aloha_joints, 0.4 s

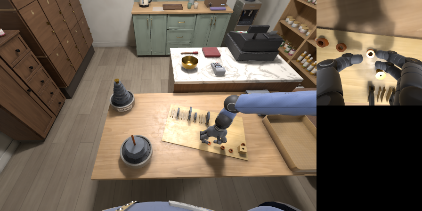R joints 76 56 -115 112 -57 -21 64, 564 -350 838, 0 0 -100, 21 98 1, 30, tips 0 -27 159, 15 25 160, -15 26 160. Torso joints 916. Base. Head 0 50. Camera 134 -9 1727, 64 0 -77, 0 -100 -1
[1.319, 0.970, -2.008, 1.955, -1.002, -0.369, 1.117, 0.20, 0.000, -0.027, 0.159, 0.015, 0.025, 0.160, -0.015, 0.026, 0.160, 0.916, 0.000, 0.000, 0.000, 0.001, 0.872]

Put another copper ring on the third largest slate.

[1.315, 0.968, -2.009, 1.955, -1.000, -0.375, 1.119, 0.20, 0.000, -0.027, 0.159, 0.015, 0.025, 0.160, -0.015, 0.027, 0.160, 0.916, 0.000, 0.000, 0.000, 0.002, 0.872]
